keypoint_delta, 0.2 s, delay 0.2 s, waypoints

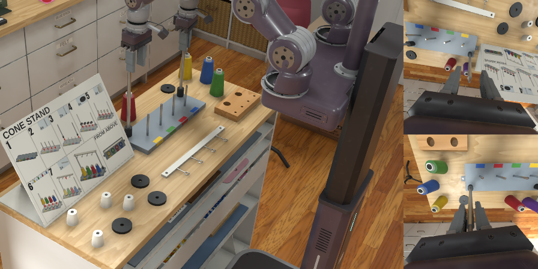R 26 968 1883, -1 100 0, -36 0 -93, 22. L -126 899 1591, -1 100 0, -52 -1 -85, 44. Base. Camera 1188, 5 59 81, 100 -9 0

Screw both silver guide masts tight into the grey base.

R500500500488500503512500498 L497511502 B500500500
